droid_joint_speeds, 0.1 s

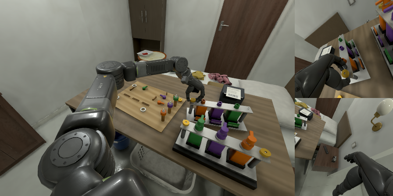R joints 14 119 16 121 107 -67 38, 364 -334 1191, 0 0 -100, 100 0 0, 96, tips 15 -12 123, 21 106 124, 4 106 125, -13 107 122, -28 104 102. L joints 92 62 -92 80 106 -55 -27, 557 351 969, 0 0 -100, -77 64 0, 29, tips 16 -25 124, 24 -69 126, 6 -69 126, -9 -40 62, -21 -40 55. Torso joints 294. Base. Head 54 37. Camera 62 70 1397, 44 65 -62, 81 -59 -3

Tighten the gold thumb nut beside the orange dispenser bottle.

[0.01, 0.00, 0.00, 0.00, 0.00, 0.00, 0.00, 0.00, 0.000, 0.000, 0.000, 0.000, 0.000, 0.000, 0.000, 0.000, 0.000, 0.000, 0.000, 0.000, 0.000, 0.000, 0.000, 0.18, 0.15, -0.26, 0.54, -0.97, 0.37, 1.79, 0.69, 0.000, 0.000, 0.000, 0.000, 0.000, 0.000, 0.000, 0.000, 0.000, 0.000, 0.000, 0.000, -0.001, 0.000, 0.010, 0.000, 0.000, 0.000, 0.00, 0.00, 0.00]
